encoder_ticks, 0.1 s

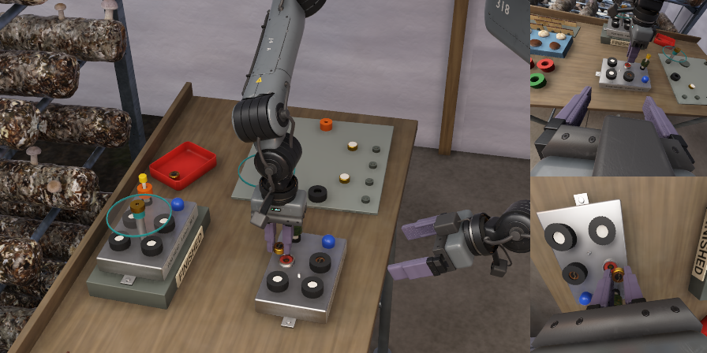R joints 62 32 -98 85 -64 -23 -98, 438 -176 75, 2 -1 -100, 85 -53 2, 21. L joints 23 41 -109 120 52 -30 21, 277 12 162, 66 -56 -50, -64 -77 0, 94. Torso joints 637. Base. Camera 798 893 1111, -24 -75 -61, -94 33 -5
2752,2410,928,3018,1322,1787,937,21,2307,2519,811,3410,2640,1706,2292,94,637,0,0,2048

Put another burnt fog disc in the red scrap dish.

2776,2461,927,3035,1325,1781,904,0,2307,2519,811,3410,2640,1706,2292,94,637,0,0,2048
